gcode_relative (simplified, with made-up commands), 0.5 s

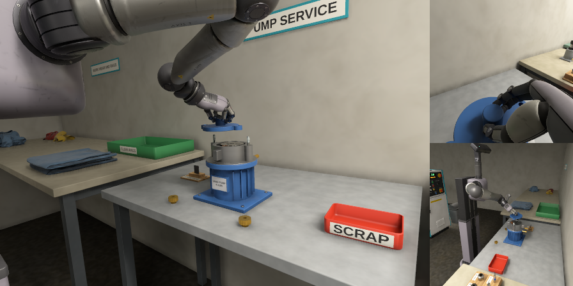R 475 -117 245, 60 37 -71, 52 -85 0, 24, tips 12 21 104, 19 57 105, 5 57 105, -8 34 48. Base. Camera -114 -596 292, 75 64 -15, 64 -76 -5

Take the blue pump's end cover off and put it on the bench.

G91 G1 X-28.2 Y108.5 Z-8.3 A-0.1 B0.1 C0.4 S8.7
